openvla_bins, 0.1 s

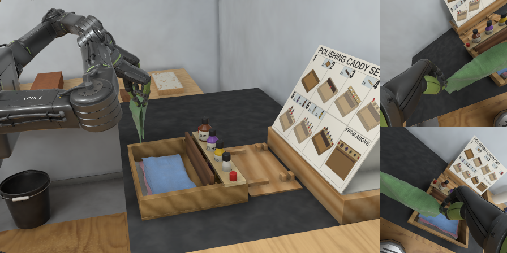R -151 -69 1157, 3 90 44, 97 -13 20, 0, tips 16 47 123, 16 61 125, 6 45 63, -10 43 56, -22 42 51. L -203 -144 1344, 7 94 33, -97 14 -22, 0, tips 16 -47 122, 16 -62 124, 7 -45 63, -10 -43 56, -22 -42 51. Base. Camera 591, -5 -92 -39

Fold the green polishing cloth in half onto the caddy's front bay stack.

125 124 139 128 128 128 0 128 128 128 128 128 128 128 128 128 128 128 128 128 128 128 124 125 139 128 128 128 0 128 128 128 128 128 128 128 128 128 128 128 128 128 128 128 128 128 128
